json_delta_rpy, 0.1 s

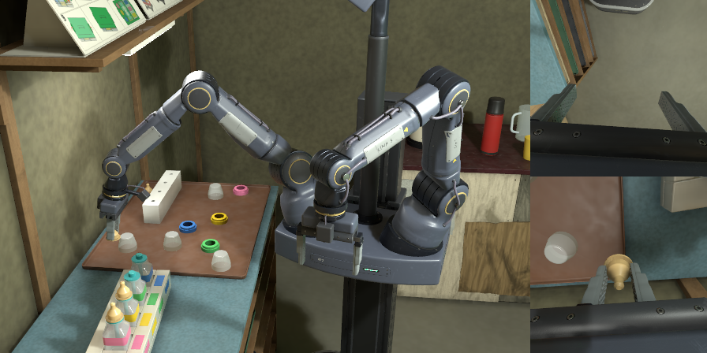R 278 -678 128, 5 -16 -99, 96 27 0, 30. L 445 15 279, 0 0 -100, 0 100 0, 110. Base. Camera 1516 304 988, -84 -34 -41, -37 93 -1

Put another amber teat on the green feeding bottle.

{"right": {"position": {"x": 16.2, "y": 16.7, "z": 7.6}, "rotation": {"roll": 0.2, "pitch": 0.1, "yaw": 0.4}, "grip": 0.25}}
